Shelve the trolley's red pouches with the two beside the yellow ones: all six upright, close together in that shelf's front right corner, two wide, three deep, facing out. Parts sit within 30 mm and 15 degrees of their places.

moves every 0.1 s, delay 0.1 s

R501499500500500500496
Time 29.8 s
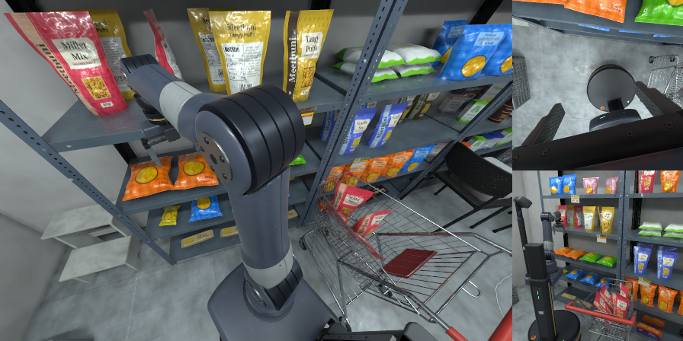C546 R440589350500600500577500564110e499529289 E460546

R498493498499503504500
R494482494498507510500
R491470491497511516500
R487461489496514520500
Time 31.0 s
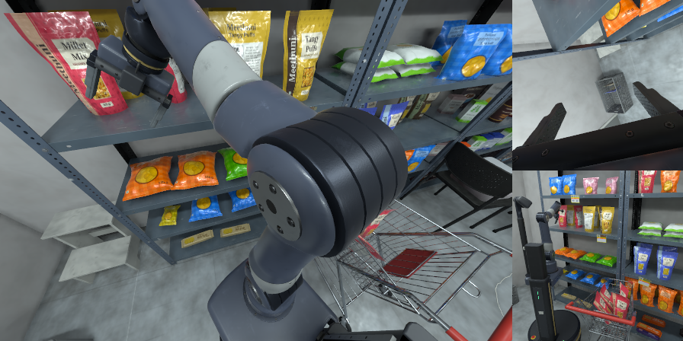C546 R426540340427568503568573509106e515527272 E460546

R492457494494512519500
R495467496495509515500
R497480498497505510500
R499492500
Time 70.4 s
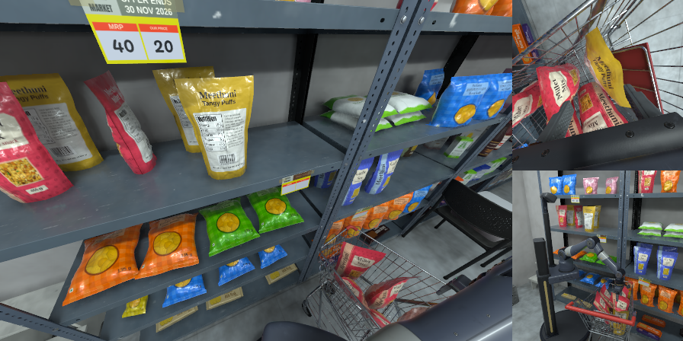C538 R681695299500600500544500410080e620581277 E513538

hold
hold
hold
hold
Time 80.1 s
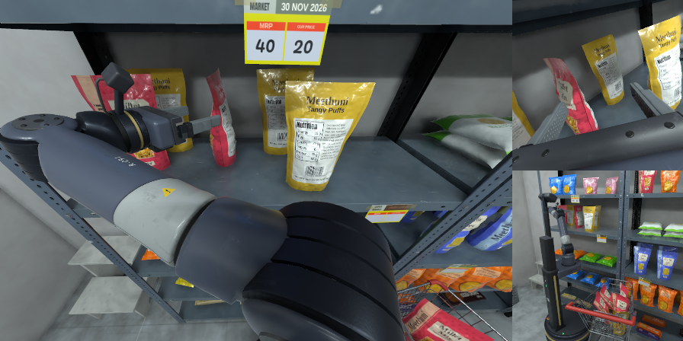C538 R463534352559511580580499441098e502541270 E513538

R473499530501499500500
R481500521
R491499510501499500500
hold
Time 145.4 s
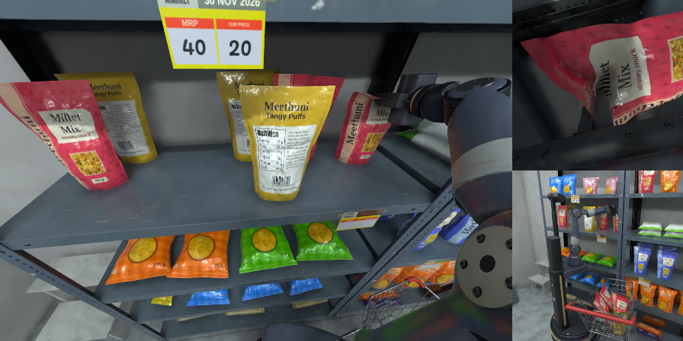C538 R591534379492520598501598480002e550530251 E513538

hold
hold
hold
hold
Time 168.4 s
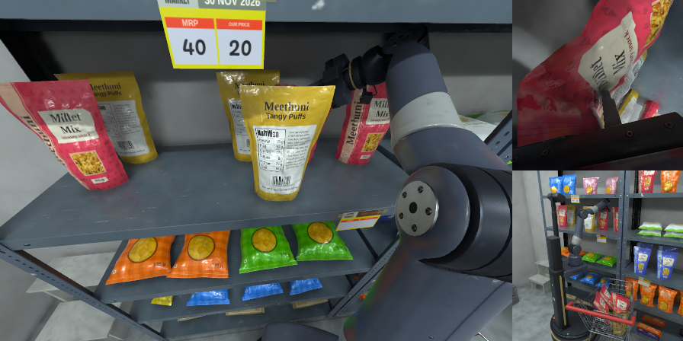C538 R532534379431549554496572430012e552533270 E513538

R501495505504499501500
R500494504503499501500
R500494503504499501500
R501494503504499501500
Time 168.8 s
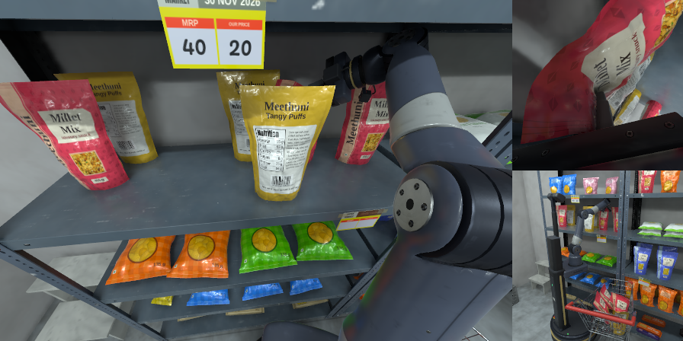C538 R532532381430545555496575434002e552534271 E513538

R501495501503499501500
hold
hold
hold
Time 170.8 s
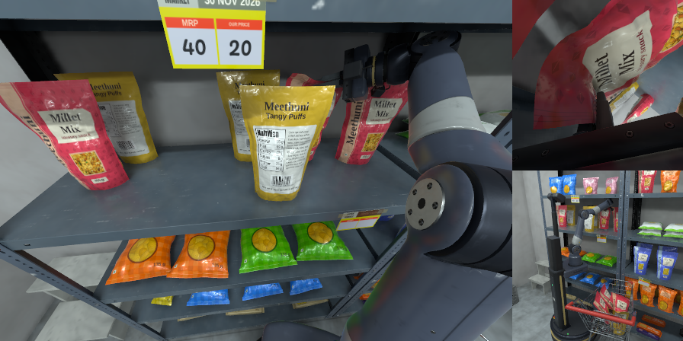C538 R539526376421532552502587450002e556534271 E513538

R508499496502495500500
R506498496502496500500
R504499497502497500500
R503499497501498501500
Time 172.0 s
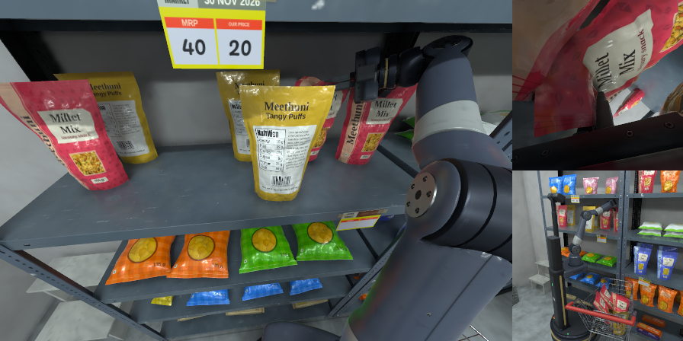C538 R544526375416530545506588454002e560536275 E513538

hold
hold
hold
hold
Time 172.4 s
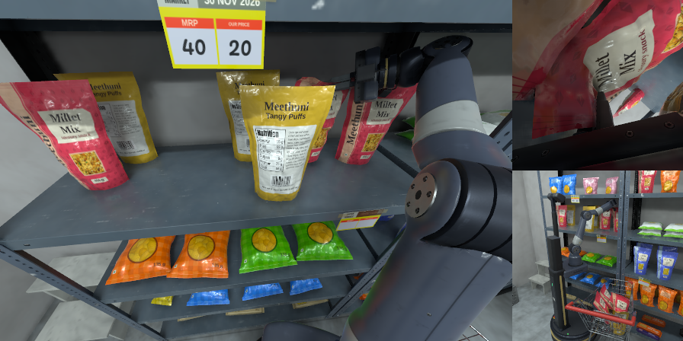C538 R544526375416530545506588454002e559536275 E513538

hold
hold
hold
hold
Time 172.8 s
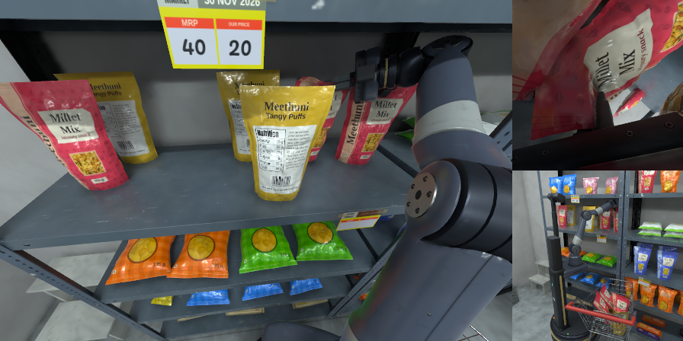C538 R544526375416530545507588454002e559536275 E513538

hold
hold
hold
hold
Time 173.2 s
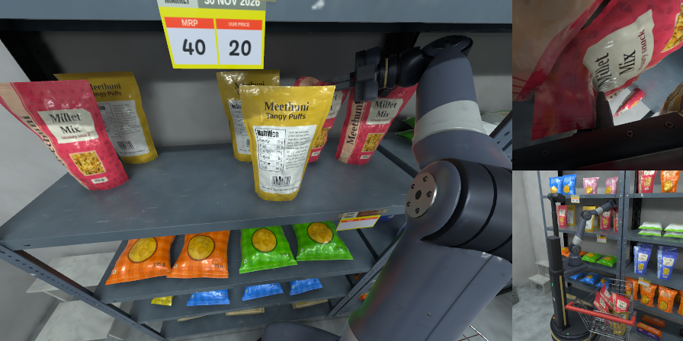C538 R544526375416530545507588454002e559536275 E513538

hold
hold
hold
hold
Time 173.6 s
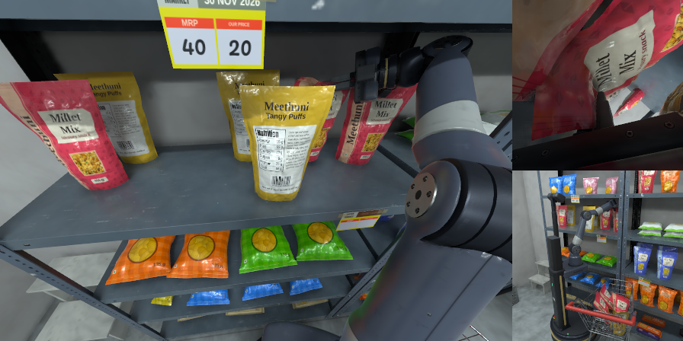C538 R544526375416530545506588454002e559536275 E513538

hold
R500499498
R499499497
R497499495
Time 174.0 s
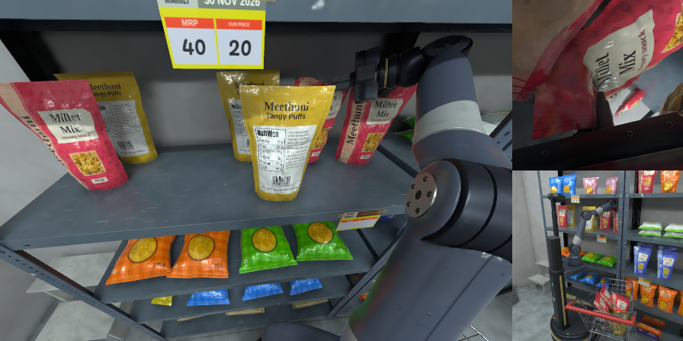C538 R544527375416530545507588454002e559536275 E513538

R496498494
R496498493
R495499493
R495499493
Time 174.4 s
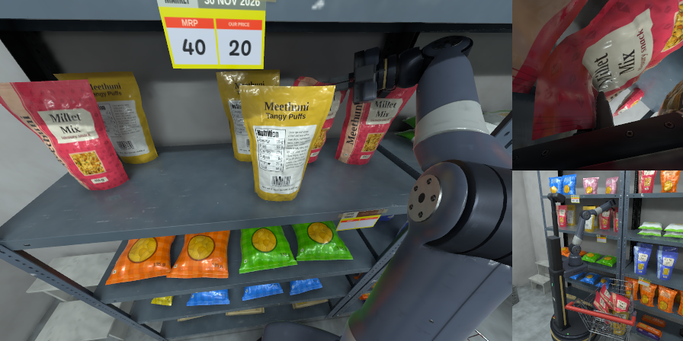C538 R542527373416530546506588454002e558535272 E513538

R495499492
R495499493
R496499494
R497499495
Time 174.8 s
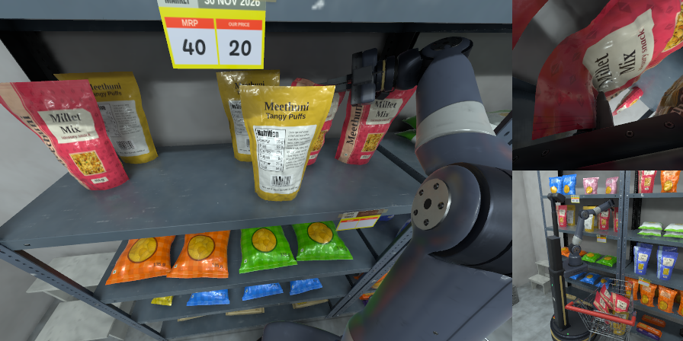C538 R540527370416530545506588454002e556534269 E513538

R498499496
hold
hold
hold
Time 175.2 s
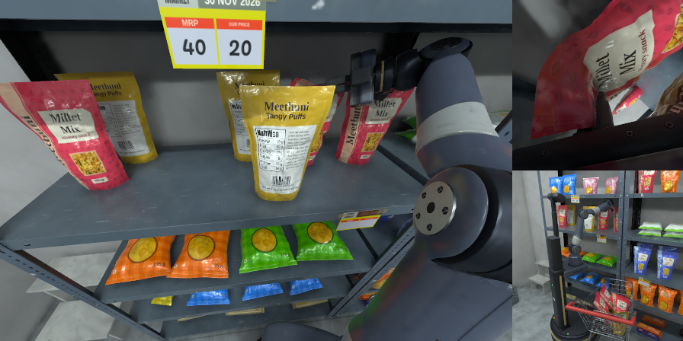C538 R539527369416530545506588454002e556533268 E513538

hold
hold
R501498498
R501498498
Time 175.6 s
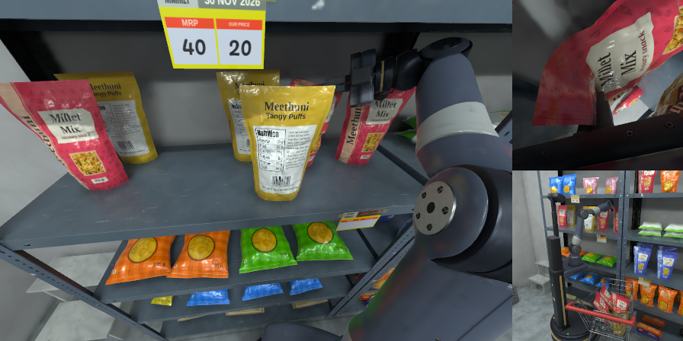C538 R539527369416530545506588454002e556533268 E513538

hold
hold
hold
hold
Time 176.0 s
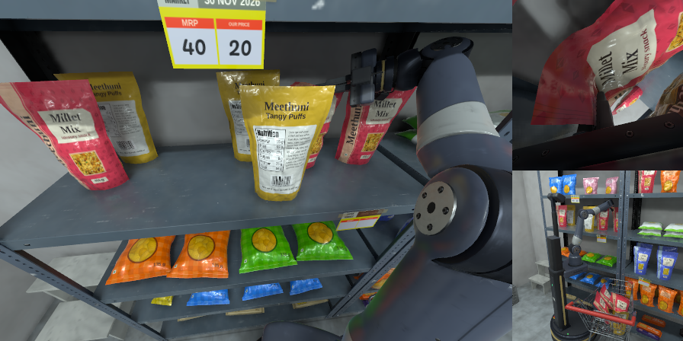C538 R539527369416530546506588454002e556533268 E513538

R500500499
R500503499
R500504498
R500504498
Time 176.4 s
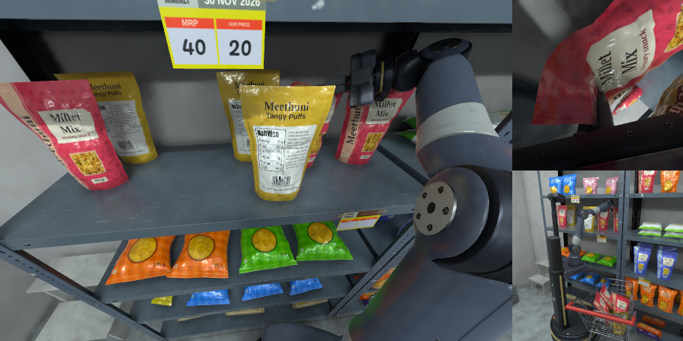C538 R539528369416530546506588454002e555533267 E513538

R501504498
R501504499
R500504499
R500505498
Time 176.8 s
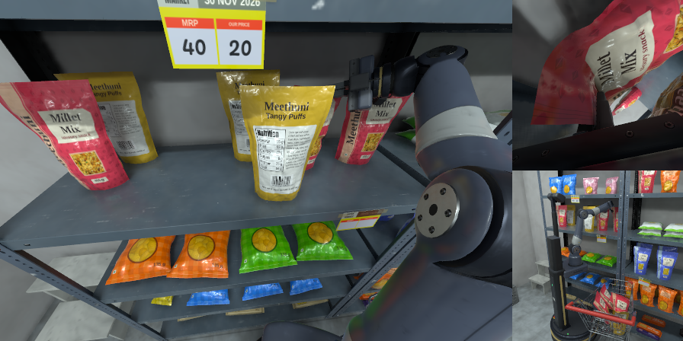C538 R539530369416530546506588454002e555533267 E513538

R500505498
R501497499
hold
hold
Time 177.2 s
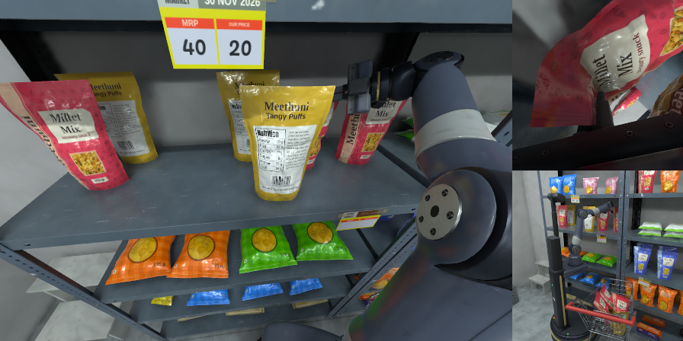C538 R539531369416530546506589454002e555533266 E513538

hold
hold
hold
hold
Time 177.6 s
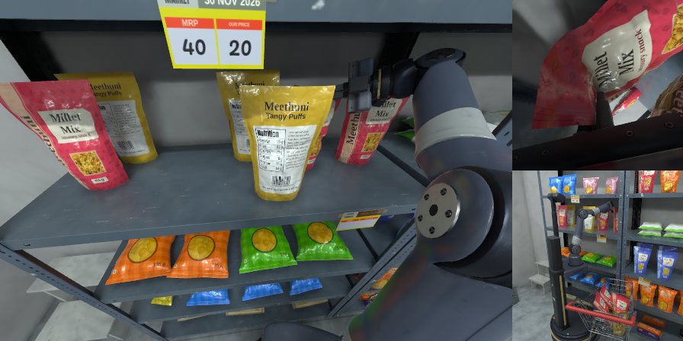C538 R539531369416530546506588454002e555533267 E513538

hold
hold
hold
hold
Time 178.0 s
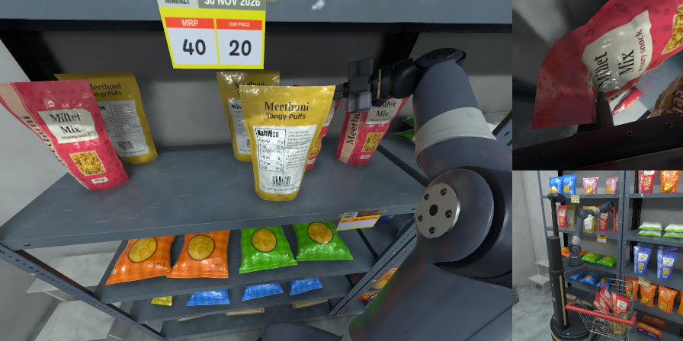C538 R539531369416530546506588454002e555533267 E513538

hold
hold
hold
hold
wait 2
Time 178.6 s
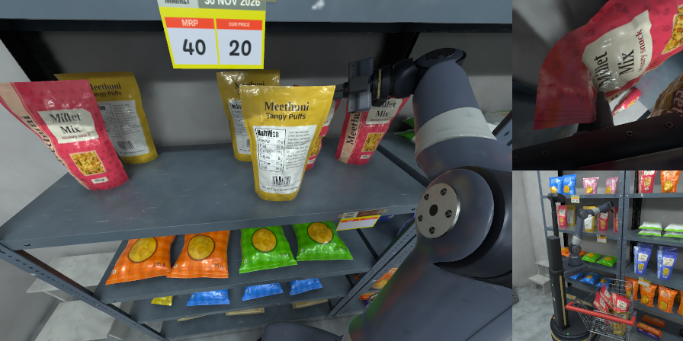C538 R539531369416530546506588454002e555533267 E513538

hold
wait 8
R500497499
R500496499
R500495499
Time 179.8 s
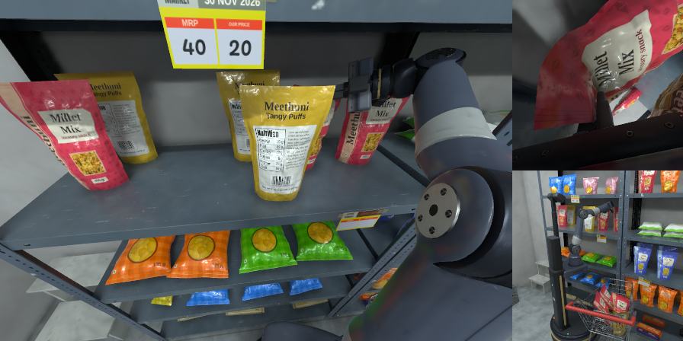C538 R539531369416530546506588454002e555533267 E513538

R501494498
R501492498
R500490499
R500489500501501501500
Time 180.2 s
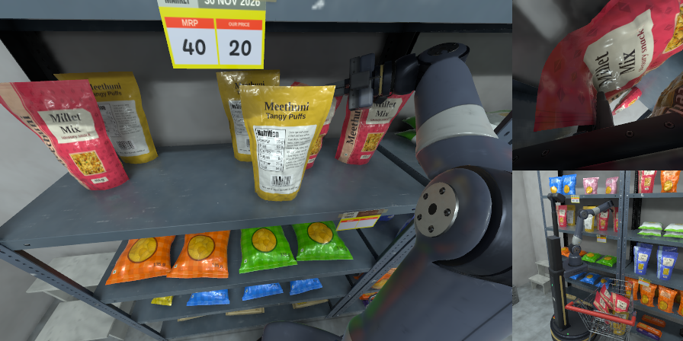C538 R539529369416530545507588454002e555533267 E513538

R500489500501502501500
R501492501501504500500
R501496503500505500500
R500498503500506501500
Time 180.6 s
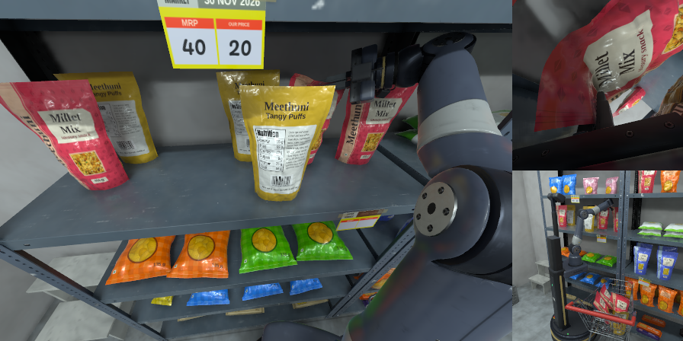C538 R539525370418530549505588454002e555533267 E513538

R500499503501506501500
R500498502501505500500
R501498502500504500500
R501498501501503500500
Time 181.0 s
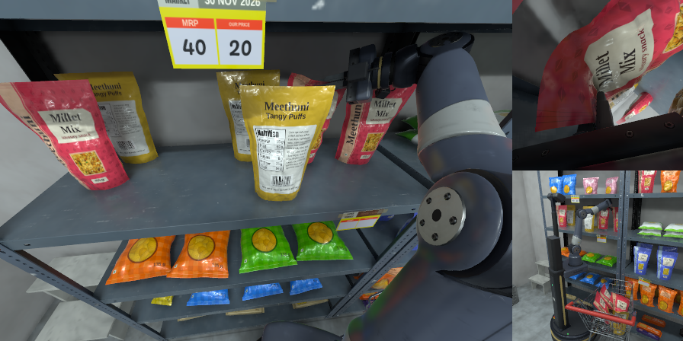C538 R539525372422530555501588453002e554532265 E513538

R500499501501503500500
hold
R500499500500501501500
hold
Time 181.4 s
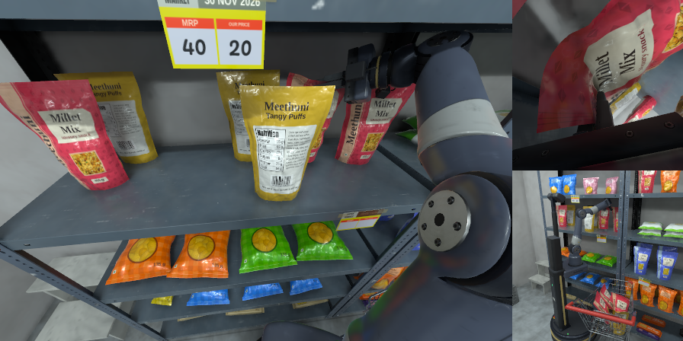C538 R539525372424530558500588453002e553532263 E513538

R501498499
hold
hold
hold
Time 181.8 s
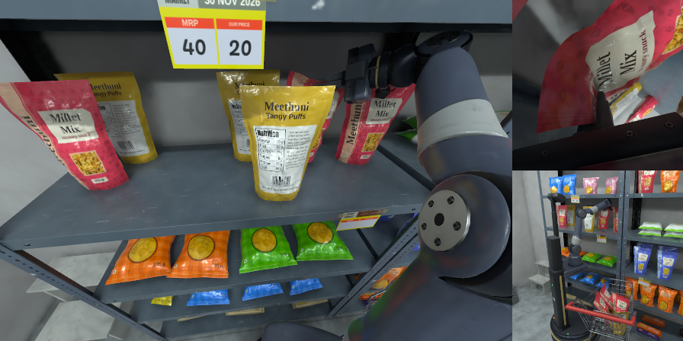C538 R539525373424530558499588453002e553532263 E513538

hold
R500499499
R500502499
R500504498
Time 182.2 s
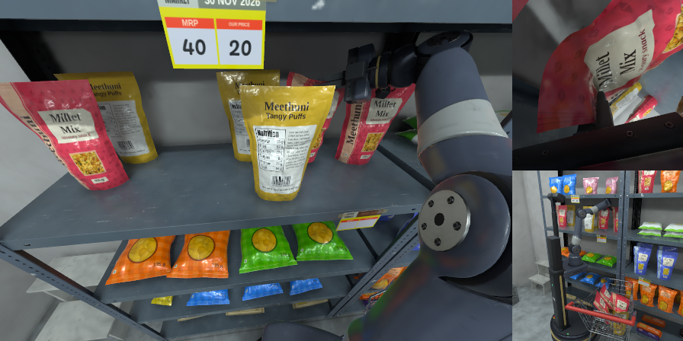C538 R539525373424530558499588453002e553532263 E513538

R501504498
R501503498
R501504499501500500500
R500504499
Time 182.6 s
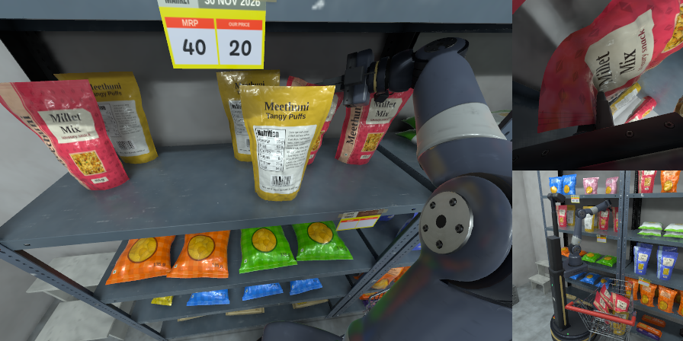C538 R539527373424530558499588453002e553532263 E513538

R500504499
R500504498
R500504498
R501504499
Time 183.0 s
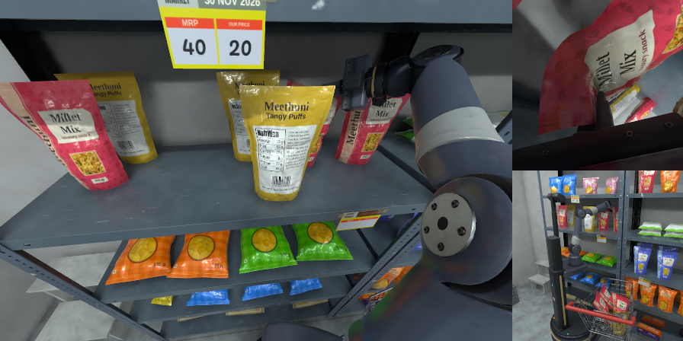C538 R539530373424530558499588453002e552531262 E513538

R501504499
R501505499
R500505499
R500497499
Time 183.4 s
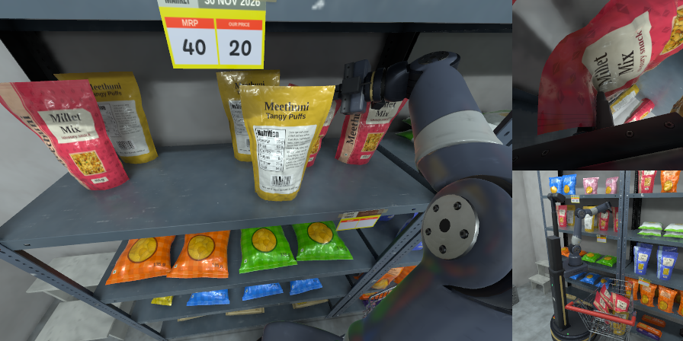C538 R539532373424529558499589454002e552531261 E513538

hold
hold
hold
R501499499
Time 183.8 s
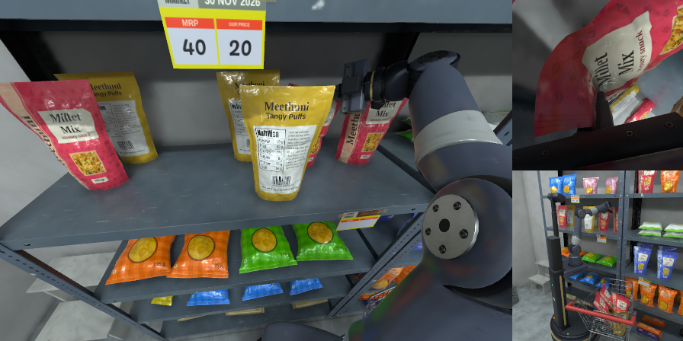C538 R539532373424530558499588453002e552531262 E513538

hold
hold
hold
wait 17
R502500502498500500500
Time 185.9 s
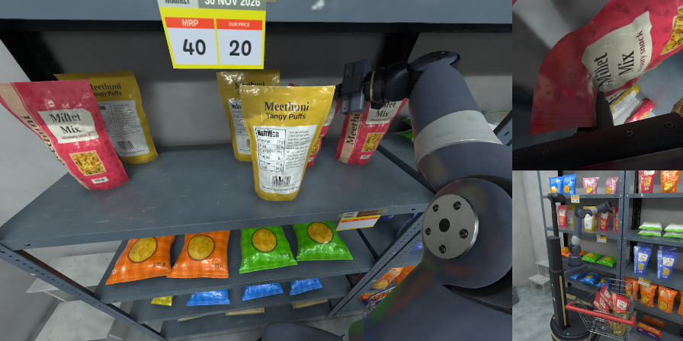C538 R539532373424529558499588453002e552531262 E513538

R503501505496500500500
R504501507496500500500
R504501507496500500500
R504502506496500500500
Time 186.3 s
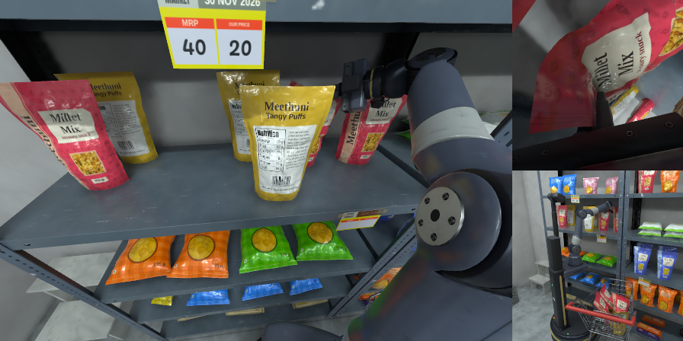C538 R540532375424533556499586449002e554532265 E513538

R503502506496500500500
R502498504
R501496503499500500540
R501495501499500500540
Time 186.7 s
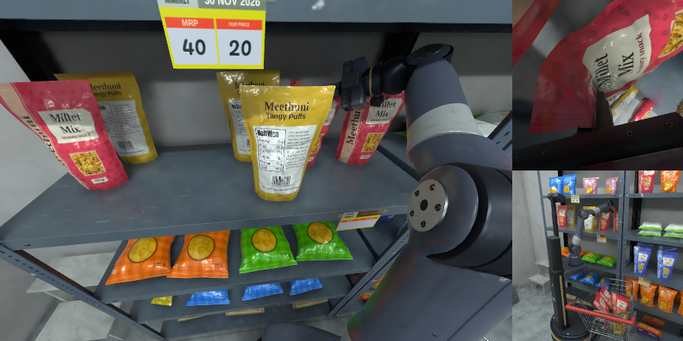C538 R541532378424535555499583445002e555534269 E513538

R501494501500500500540
R501494502500501500540
R500494502500500500540
R500494501500500500539
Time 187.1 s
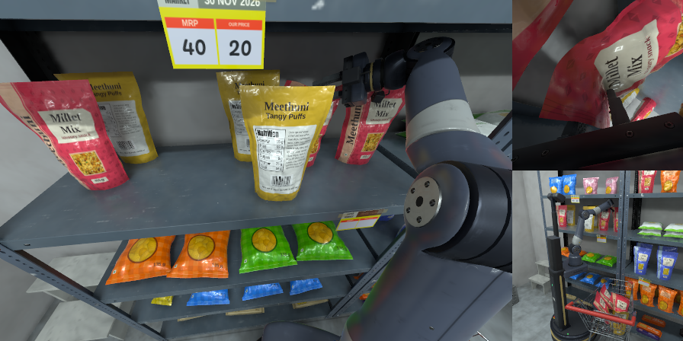C538 R541530379424536554499583444040e556535272 E513538

R501494501
R501494501
R500494502
R500495502
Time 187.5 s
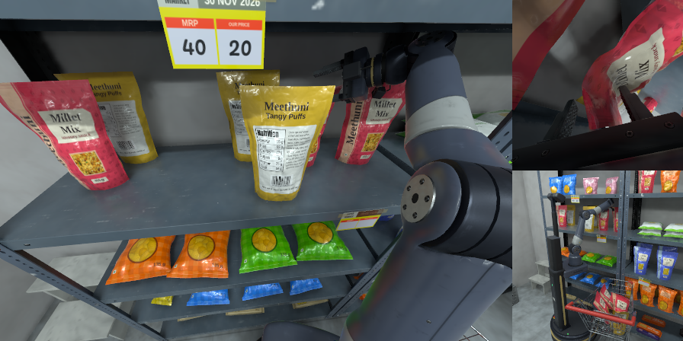C538 R541528380424536555499583444070e556535273 E513538

R500495501
R501496500
R501498499
R500502496
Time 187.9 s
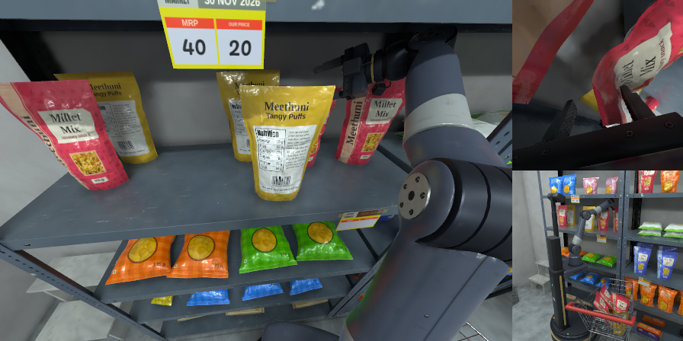C538 R541526381424536555499583444070e557536275 E513538

R500505493
R500506491
R500507491
R500507490
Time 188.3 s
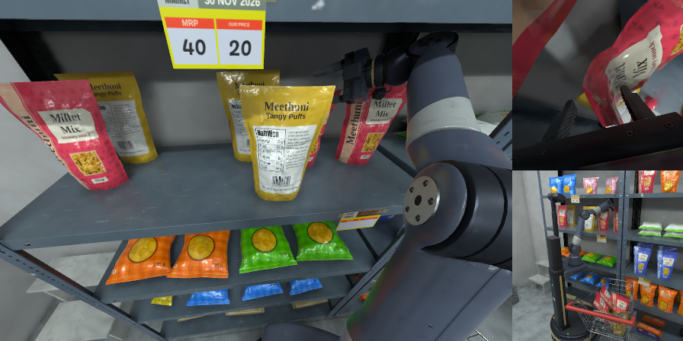C538 R541529378424536555499583444070e556534271 E513538

R500507489
R500506486
R499507484
R499507481
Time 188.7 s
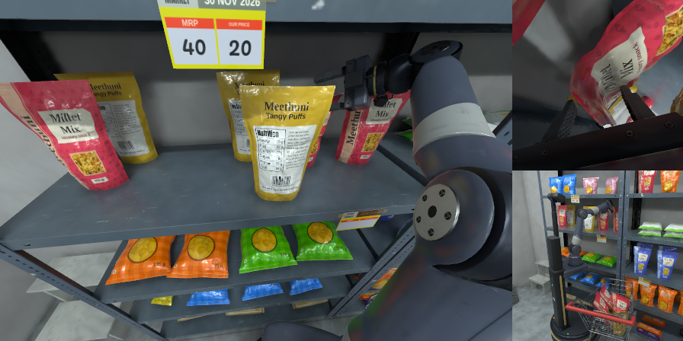C538 R541532373424536555499583444070e554533266 E513538

R500506479
R500505477
R500504477
R500502485
